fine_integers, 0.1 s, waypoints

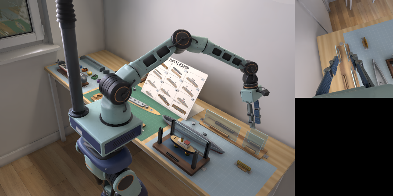R 583 -408 172, -1 -39 -92, -100 0 1, 44. Base. Camera -504 -733 936, 59 59 -55, 73 -68 4
58268,-40806,17185,19986,-20016,3988,4401,0,0,0

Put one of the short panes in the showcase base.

58027,-41111,16584,20020,-20021,4002,4402,0,12,0
